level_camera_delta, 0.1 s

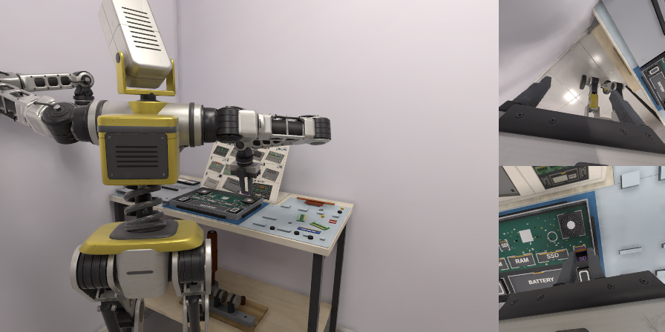R -2 341 1139, 8 98 19, 90 1 -43, 21. L -614 133 1109, 0 100 0, 99 0 15, 110. Base. Camera 427, 1 20 98, 100 -3 0

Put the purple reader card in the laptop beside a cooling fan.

R450501540495501503492 L500500500 B500500500
